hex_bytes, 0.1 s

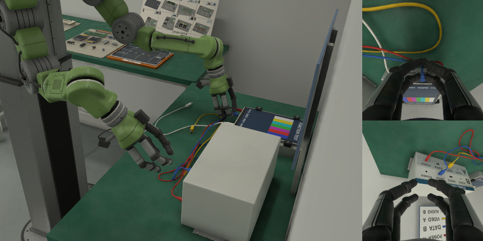R -26 576 731, 67 75 -2, 3 0 100, 20, tips 18 -18 146, 18 18 147, -18 18 147, -18 -18 146. L 196 724 1202, 33 93 -16, 43 0 90, 0, tips 19 3 147, 18 -5 147, -18 -10 146, -18 11 146. Base. Camera 769, 2 54 84, 100 -3 0

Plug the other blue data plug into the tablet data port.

800800800800800800D658008008008008008008008008008008008007E6804804800800800FFF800800800800800800800800800800800800800800800
